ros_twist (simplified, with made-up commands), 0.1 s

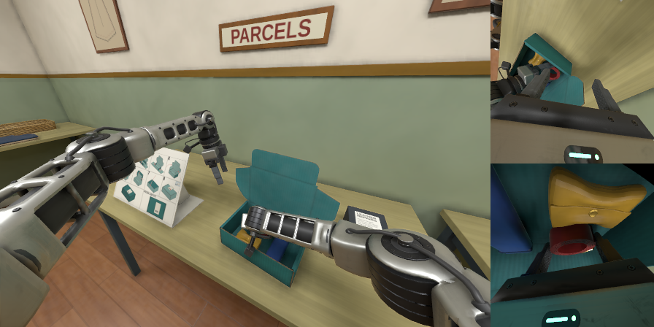R 564 141 28, 60 12 -79, -20 98 0, 77. L 593 305 204, 6 -24 -97, 95 30 -2, 81. Base. Camera 125 33 527, 83 32 -46, 36 -93 0

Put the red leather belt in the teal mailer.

right_twist: {linear: {x: 0.007, y: 0.005, z: 0.000}, angular: {x: -0.01, y: 0.03, z: -0.07}}
right_gripper: {position: 0.088}
left_twist: {linear: {x: 0.000, y: 0.000, z: 0.000}, angular: {x: 0.00, y: 0.00, z: 0.00}}
left_gripper: {position: 0.081}
cmd_vel: {linear: {x: 0.000, y: 0.000}, angular: {z: 0.00}}
